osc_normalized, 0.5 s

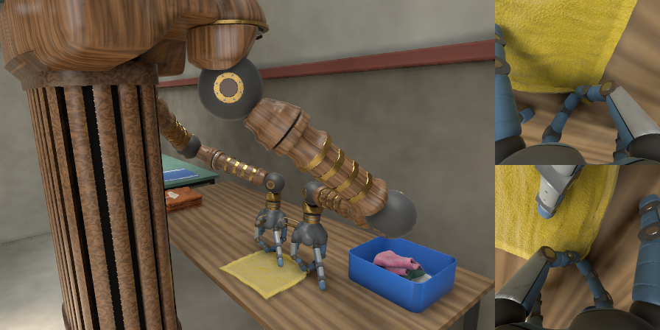R 530 -55 15, -9 4 -100, 88 -46 -10, 0, tips 0 -8 175, 130 0 170, 0 12 174, -132 0 168. L 529 140 15, -8 4 -100, -88 46 9, 0, tips 0 9 174, 141 0 162, 0 -9 172, -142 0 161. Base. Camera -314 -770 649, 62 76 -22, 77 -64 -4

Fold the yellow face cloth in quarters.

[-0.006, 0.004, 0.004, 0.017, 0.015, -0.001, 1.00, 0.000, 0.006, -0.005, -0.053, 0.000, 0.025, 0.000, 0.000, 0.000, 0.070, 0.000, 0.038, -0.014, 0.006, 0.000, 0.007, 0.030, 0.000, 1.00, 0.000, -0.009, -0.006, -0.073, 0.000, 0.048, 0.001, 0.007, -0.001, 0.073, 0.000, 0.047, 0.000, 0.000, 0.000]
